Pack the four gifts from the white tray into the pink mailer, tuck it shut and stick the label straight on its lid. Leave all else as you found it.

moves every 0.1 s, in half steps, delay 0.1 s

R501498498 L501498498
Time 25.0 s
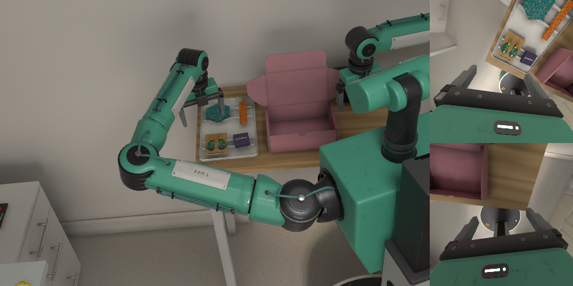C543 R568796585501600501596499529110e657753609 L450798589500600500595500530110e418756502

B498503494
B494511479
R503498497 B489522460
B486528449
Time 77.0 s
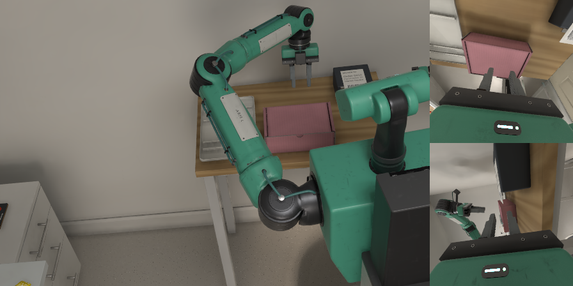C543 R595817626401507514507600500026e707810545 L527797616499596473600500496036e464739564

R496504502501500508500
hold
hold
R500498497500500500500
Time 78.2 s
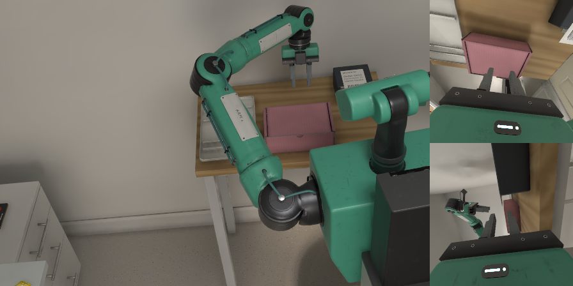C543 R595818627401500514500600500026e706813545 L527797616499596473600500496036e463739563

hold
L500498497
R496496499
R479498503e483518514
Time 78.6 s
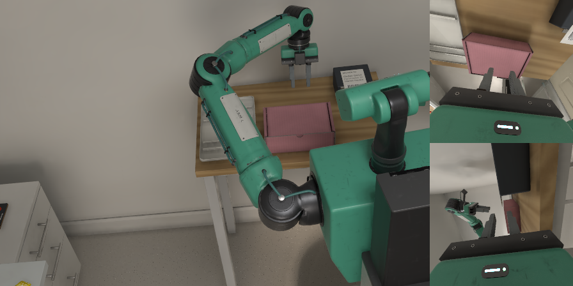C543 R595818627401500514500600500026e706813545 L527797616499596473600500496036e463739563

R461502509500498500500e469532524
R451504511e462540528
R451502511500498500500e461538527
R454500508e462536523
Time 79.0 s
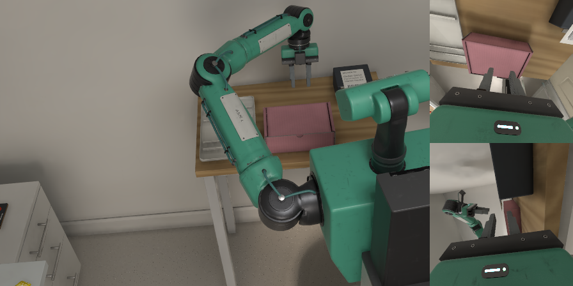C543 R587819629401500513500600500026e699820550 L527797616499596473600500497036e463739563

R456498505e463532521
R463498503e470528516
R470498501e475520513
R483498501e485510508
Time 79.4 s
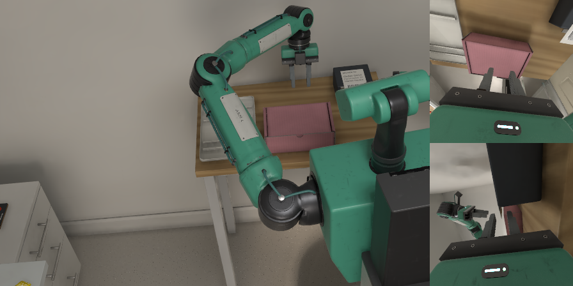C543 R579819630401500512500600500026e694825553 L527797616499596473600500496036e463739563

Re493504505
hold
hold
hold
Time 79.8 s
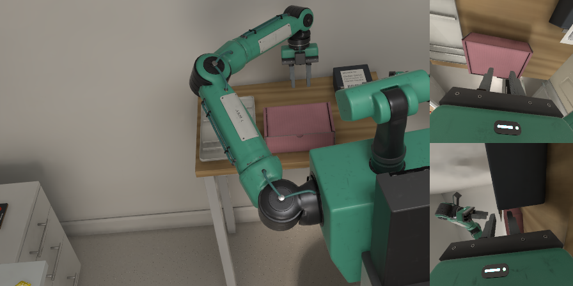C543 R578819631401500513500600500026e693825553 L527797616499596473600500497036e463739563

R498498496500500500474
hold
hold
hold
R500492497
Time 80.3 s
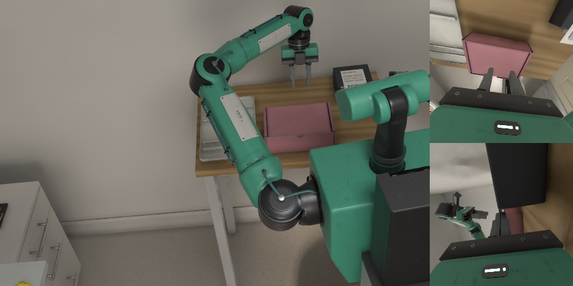C543 R578819630401500513500600500000e693826553 L527797616499596473600500497036e463739563

R500482494e494508500
R499462486e500502497
R498442475
R490430465
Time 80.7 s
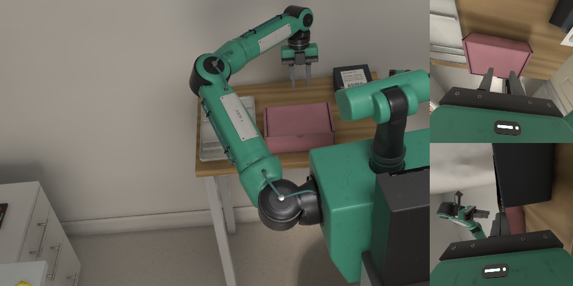C543 R578814629401500513500600500000e694824552 L527797616499596473600500496036e463739563

R473436455
R451454447
R431474443500502500500
R421488442
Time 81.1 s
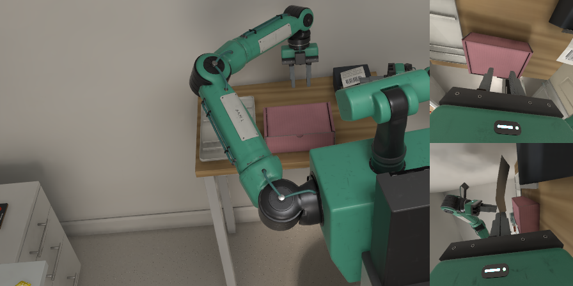C543 R571803619401500513500600500000e696819554 L527797616499596473600500497036e463739563

R416494441500502500500e481478537
R415496442500502500500e476466546
R416494444e476448553
R416494444501502498500e468422565
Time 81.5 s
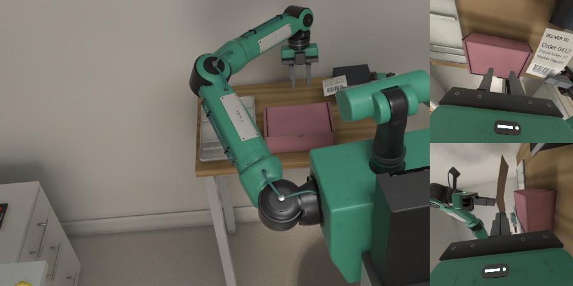C543 R554802608401500515500600499000e692812563 L527797616499596473600500497036e464739563

R416494441501504498500e459392575
R416494441e442374579
R418498442e423374577
R435496452502500501500e433410556
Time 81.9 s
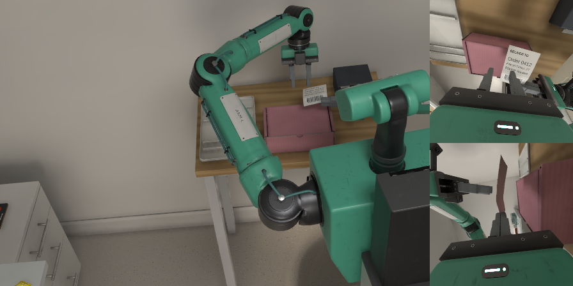C543 R537801596401500516500600500000e680788579 L527797616499596473600500497036e463739563

R468500475500502500500e462464525
Re489492506
hold
hold
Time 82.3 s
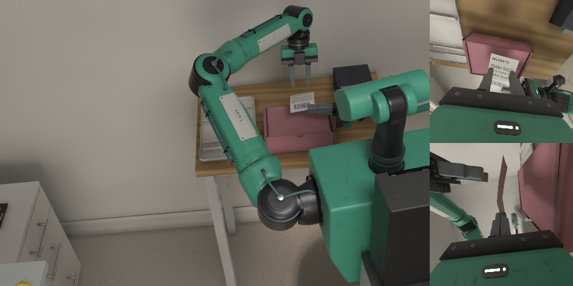C543 R531801592402499517499600500000e676782582 L527797616499596473600500496036e463739564

hold
R494514495501498498500 L497516495508500499500
R492530491 L497532492518500500500
R494538489 L495540490524500500500
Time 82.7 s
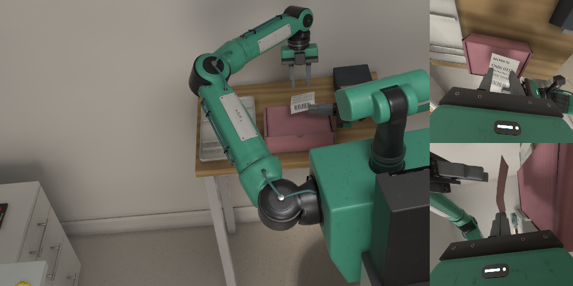C543 R530803591401500516500600500000e675785583 L527800615499597476600500496036e461739562

R498536493 L498538490525500498500
R500538497 L495540490525498498500
R498532499 L497542492523498498500e476504488
R498520499 L498556493514500499500e489514498
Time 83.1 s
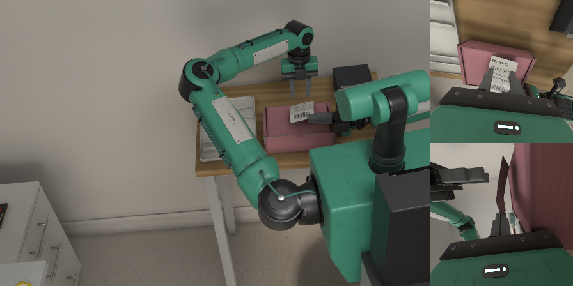C543 R530811591401500516500600500000e674792582 L526808614500600494600500497036e454740559

L500566494e497526510
L498558496
L498536499
L500516497
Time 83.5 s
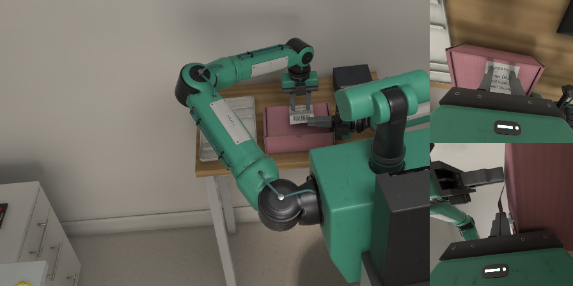C543 R530813591401500517500600500000e674793582 L526820613500600498600500497036e453743560

R500496494500498500510
R500496494500498500509
hold
hold
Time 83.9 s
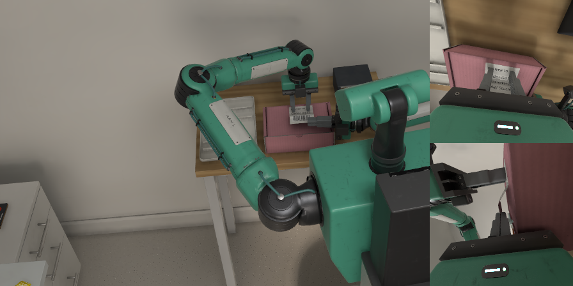C543 R530813591401501516501600499000e674793582 L526820613501600499600499497036e453744560

hold
R500496497502500501500
R504498498
R528498495
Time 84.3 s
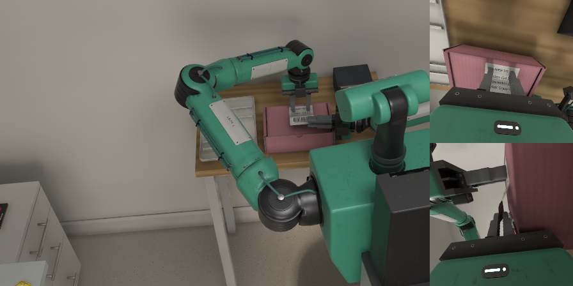C543 R530813590401500516500600500008e675793582 L526820613501600499600499497036e453744560

R556500490
R571498488
R571498488 L500512497
R562494490 L498504496
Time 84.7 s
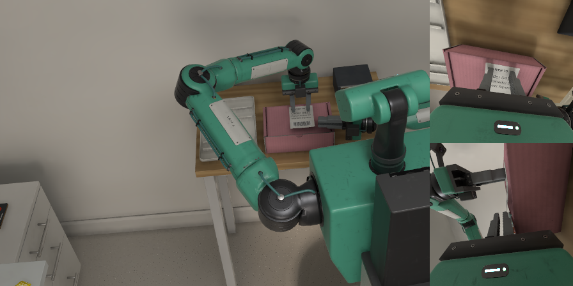C543 R541813588401500516500600500008e688798571 L526820613501600499600499497036e453744560

R553492490 L500492494
R547488488 L498482493
R549486486 L499478480
R553486488500500500500e535588414 L499486462
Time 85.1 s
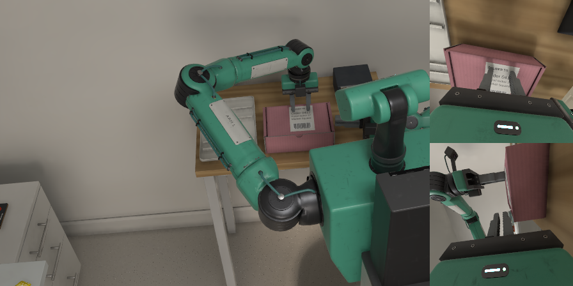C543 R553811587401500516500600500008e699809557 L526818613500600498600500497036e452743559

R556488487 L498496448
R545486488500500500540 L495504454e488490487
R522490493500500500540 L497514473e495498496
R503494497502500501540 L499520492
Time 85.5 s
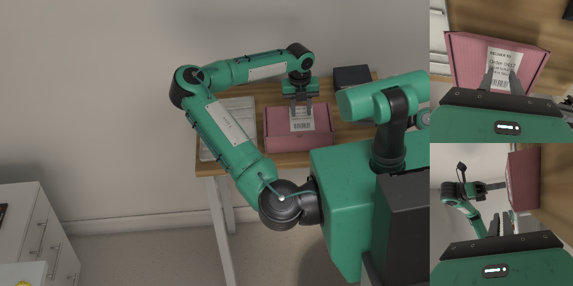C543 R563809585401501516501600500027e705816544 L526818604500600499600500497036e449741556

R496500499502500501522 L500522500
L498516499
R498498499500500500500 L498514499
L498506496
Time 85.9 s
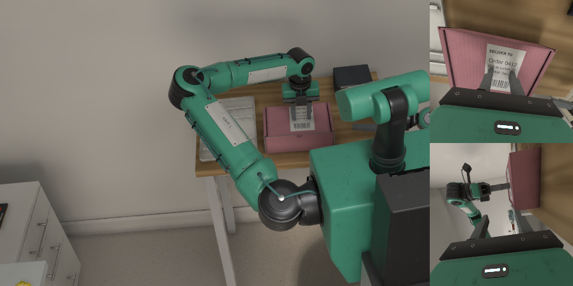C543 R563809585401500516500600501059e704817544 L526820604501600499600499497036e449742557

L498488493
L497478476
L499480446
L497496436e484488481
